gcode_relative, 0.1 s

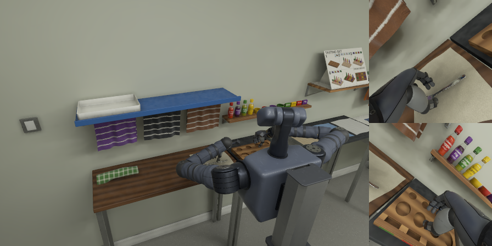R 527 -285 978, 17 1 -98, 98 6 17, 26, tips 16 27 125, 21 67 126, 5 67 125, -13 68 121, -27 70 109. L 558 13 904, 4 4 -100, -100 -8 -4, 28, tips 15 -25 124, 24 -69 125, 6 -68 125, -10 -41 66, -22 -39 60. Base. Camera -568 616 1816, 84 -29 -45, -32 -95 -1

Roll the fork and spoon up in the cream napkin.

T2 G91 G1 X-3.4 Y6.1 Z3.4 A-0.5 B-1.7 C-0.9 S28.7
